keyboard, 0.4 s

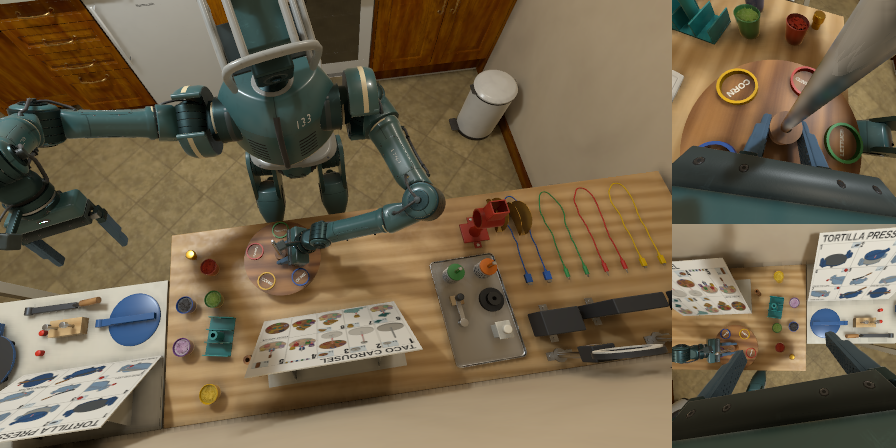R -485 614 192, 10 94 -32, -94 -1 -33, 110. L -199 1049 302, -66 75 -6, -10 0 100, 36. Base. Camera 1920, -2 93 36, 100 2 0

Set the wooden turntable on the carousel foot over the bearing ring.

L> a1 f7 s1 e1 z13
